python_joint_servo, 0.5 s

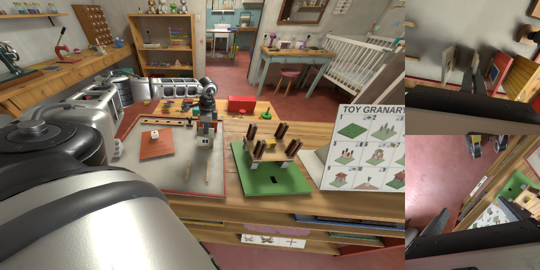R joints 152 47 -119 108 -47 98 -127, 343 -212 385, 0 0 -100, 0 100 0, 110. L joints 73 63 -82 90 -98 82 154, 460 371 62, 0 0 -100, 79 62 0, 5. Torso joints 381. Base. Head 43 43. Camera 101 57 480, 53 50 -68, 69 -73 0
right.servo_j([2.647, 0.824, -2.074, 1.878, -0.825, 1.712, -2.219])
right.gripper.move(0.110)
left.servo_j([1.269, 1.107, -1.436, 1.564, -1.704, 1.432, 2.695])
left.gripper.move(0.005)
torso.move(0.381)
base.move(0.000, 0.000, 0.000)
head.move(0.756, 0.750)

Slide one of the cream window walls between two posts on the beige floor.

left.servo_j([1.422, 1.084, -1.364, 1.595, -1.645, 1.659, 2.496])
left.gripper.move(0.000)
head.move(0.755, 0.750)
